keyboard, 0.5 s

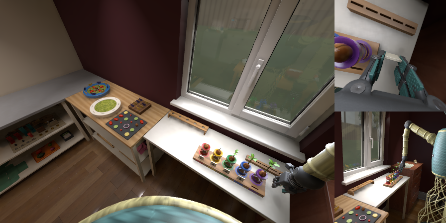R 621 775 256, 19 96 19, 82 -5 -56, 35. Base. Camera 1668, 0 67 75, 100 0 0

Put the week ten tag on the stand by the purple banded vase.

> a98 f5 s14 i3 q2 l5 x9
